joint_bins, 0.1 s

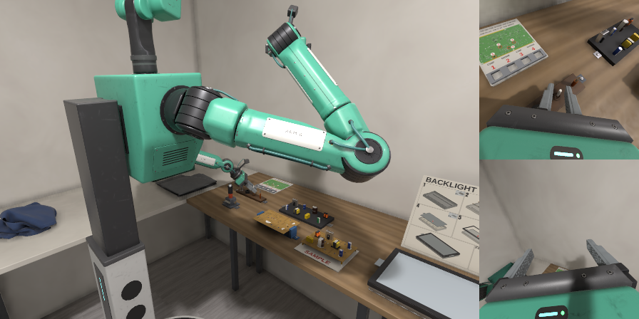R joints 59 57 -10 141 -113 68 38, 476 -219 745, 83 55 -7, 55 -84 0, 110. L joints 41 35 -71 75 -116 25 -13, 680 157 49, 50 -50 -70, -71 -70 0, 23. Torso joints 826. Base. Camera -336 -841 690, 64 70 -31, 73 -68 -3

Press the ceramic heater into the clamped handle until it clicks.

128 128 128 128 128 128 128 255 128 128 128 128 128 128 128 54 128 128 128 128
